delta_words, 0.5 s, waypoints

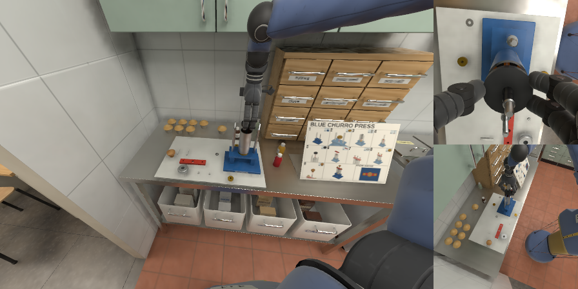R 141 350 572, 1 100 -1, -10 -1 -99, 46, tips 0 -34 176, 15 34 178, -15 35 178. Base. Head -14 40. Camera 632, 0 65 76, 100 0 0

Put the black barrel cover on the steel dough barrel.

R down 19 tipaway 0 close 15t500519494i500487496m500484497
